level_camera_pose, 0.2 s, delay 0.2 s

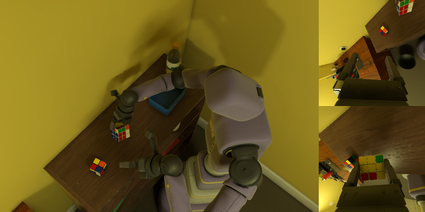R -99 1283 568, -26 94 -22, 77 34 54, 55. L -30 1063 328, -65 72 22, 76 63 18, 68. Camera 2242, 5 89 46, 100 -5 0
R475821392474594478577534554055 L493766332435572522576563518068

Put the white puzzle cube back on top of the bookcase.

R472824397456590498536520591046 L492766332435572522576563518068
